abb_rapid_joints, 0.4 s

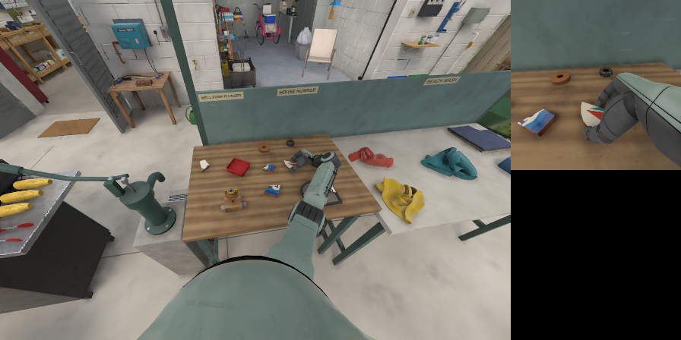R joints 35 47 45 45 -67 -16, 782 -265 22, 16 58 -80, 97 -26 0, 33, tips 20 19 149, 19 91 150, 8 53 89, -13 48 79. Torso joints 610. Base. Camera 109 -6 739, 67 -5 -74, -7 -100 0
MoveAbsJ [35.0,46.6,44.8,45.2,-67.2,-16.3], vmax, fine, tool0;
g_MoveTo 33.2;
Set_thumb [19.5,19.3,148.7];
Set_index [19.5,90.6,150.0];
Set_middle [8.0,52.5,88.8];
Set_ring [-13.5,48.3,79.3];
Set_torso [610.4];
Set_base [0.0,0.0,0.0];

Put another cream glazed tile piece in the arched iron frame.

MoveAbsJ [35.0,44.9,51.8,43.4,-70.1,-11.3], vmax, fine, tool0;
g_MoveTo 17.2;
Set_thumb [21.1,36.3,146.5];
Set_index [21.7,74.0,147.4];
Set_middle [8.1,52.6,81.7];
Set_ring [-13.5,48.3,74.0];
Set_base [0.1,0.0,0.0];
